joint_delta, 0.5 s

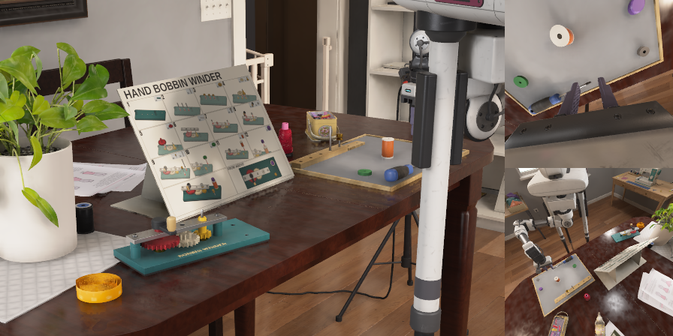R joints 81 97 -81 118 -79 95 22, 634 -149 91, 0 0 -100, 29 -96 0, 34. Torso joints 661. Base. Camera -1139 999 583, 90 -35 -27, -37 -93 -1

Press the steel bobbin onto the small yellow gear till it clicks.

R501499457329467485560500 B500500500
